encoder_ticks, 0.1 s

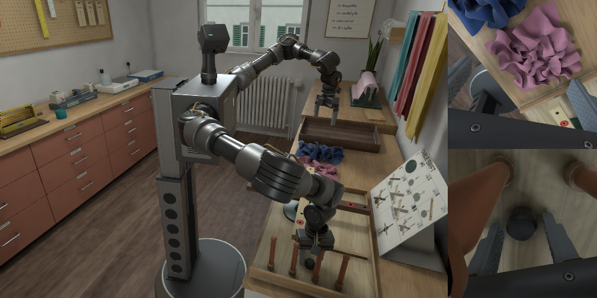R joints 96 46 -125 103 -60 -2 -134, 484 -363 29, 0 0 -100, -99 -16 0, 45. L joints 126 36 -129 94 -72 27 0, 551 349 272, 0 0 -100, 61 -79 0, 110. Torso joints 738. Base. Camera 353 -1089 789, -19 87 -45, 98 22 0
3138,2570,630,3219,1371,2020,523,45,3487,2461,578,3119,1227,2358,2045,110,738,0,0,2048

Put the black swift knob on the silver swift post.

3138,2571,629,3221,1372,2019,517,5,3487,2461,578,3119,1227,2358,2045,110,738,0,0,2048
